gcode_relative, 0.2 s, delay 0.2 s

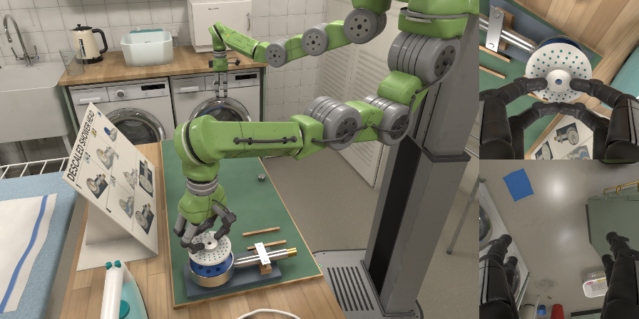R 580 -562 86, 0 0 -100, 0 100 0, 126, tips 18 -74 147, 18 74 147, -18 74 147, -18 -74 147. L 599 450 119, 6 -8 -100, 78 63 0, 27, tips 18 20 132, 18 -22 132, -18 -6 130, -18 6 130. Base. Camera 524 994 653, -1 -85 -53, -100 3 -2

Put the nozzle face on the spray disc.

T2 G91 G1 X0.1 Y-0.6 Z-11.1 A0.3 B0.0 C0.3 S12.0
